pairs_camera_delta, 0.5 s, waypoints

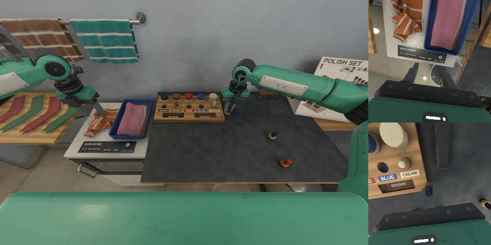R 231 -71 639, 0 62 78, 100 -1 0, 16. L -380 -40 516, 0 61 79, 100 0 0, 58. Base. Head 0 52. Camera 1393, 0 -61 -79

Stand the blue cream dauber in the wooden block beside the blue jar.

R: position x=-96 y=-27 z=+21 rotation rx=+0.1 ry=-0.1 rz=+0.0 grip=-7 | L: position x=-1 y=+0 z=+0 rotation rx=+0.0 ry=+0.1 rz=+0.0 | base forward=+0 left=+0 turn_left=+0.0
